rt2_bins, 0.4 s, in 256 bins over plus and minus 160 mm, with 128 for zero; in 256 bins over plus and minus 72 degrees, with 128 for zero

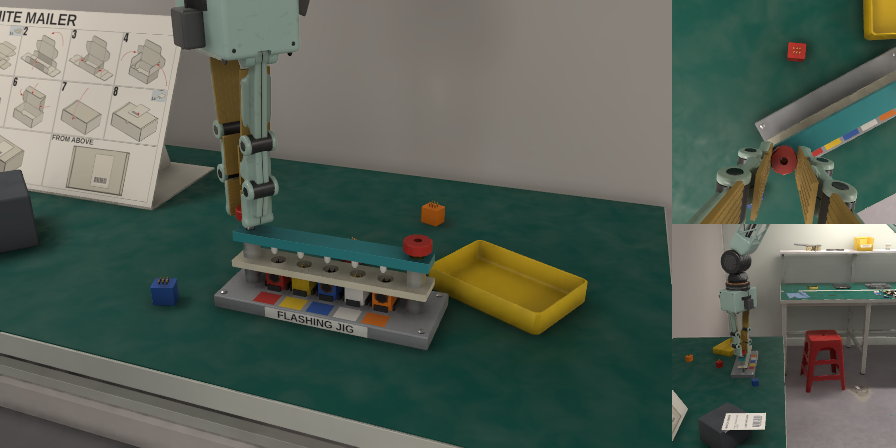R 737 -303 118, 0 0 -100, -59 -81 0, 28. Camera 109 -652 416, 84 33 -42, 36 -93 -1

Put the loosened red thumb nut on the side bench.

0 128 128 129 128 128 131 219
